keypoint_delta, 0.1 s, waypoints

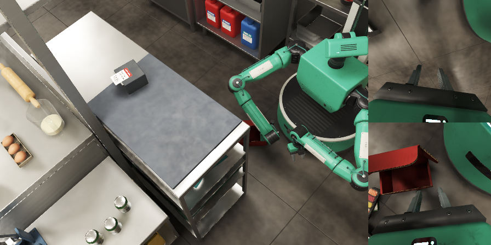R 270 1976 1037, 2 88 48, 100 0 -3, 42. L 405 1851 824, 7 97 -25, 98 -2 21, 43. Base. Camera 2161, -12 85 51, 99 14 0

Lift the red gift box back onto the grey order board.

R506570540506501500493501500 L500499500500501501500501501 B500500500
